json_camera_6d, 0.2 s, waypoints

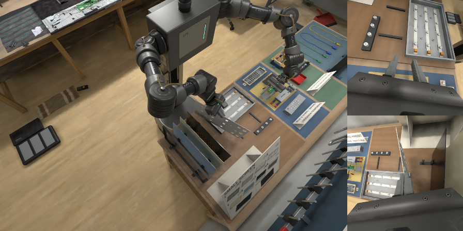R 264 0 941, 55 58 60, -54 80 -27, 0. L 625 -138 1188, -56 68 47, -57 -73 38, 36. Base. Camera 1121, -3 -44 -90
{"right": {"position": [0.264, 0.000, 0.941], "rotation": [0.634, 0.175, -0.753, -0.542, 0.796, -0.271], "gripper": 0.000}, "left": {"position": [0.625, -0.138, 1.188], "rotation": [-0.602, 0.057, -0.796, -0.571, -0.729, 0.379], "gripper": 0.036}, "base": [0.000, 0.000, 0.000]}

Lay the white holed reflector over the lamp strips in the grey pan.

{"right": {"position": [0.280, -0.023, 0.946], "rotation": [0.698, 0.115, -0.707, -0.401, 0.881, -0.252], "gripper": 0.000}, "left": {"position": [0.625, -0.139, 1.189], "rotation": [-0.602, 0.057, -0.796, -0.571, -0.728, 0.379], "gripper": 0.036}, "base": [0.000, 0.000, 0.000]}
